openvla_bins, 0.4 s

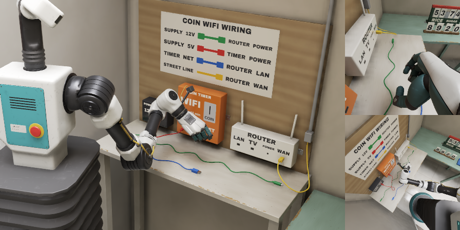R 133 92 1837, 40 66 64, 61 33 -72, 18, tips 17 23 106, 17 70 108, 7 43 75, -10 40 66, -22 39 59. Base. Camera 969, 2 -91 -41

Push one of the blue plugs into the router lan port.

107 193 115 128 188 153 49 128 128 128 128 128 128 128 128 128 128 128 128 128 128 128 128 128 128
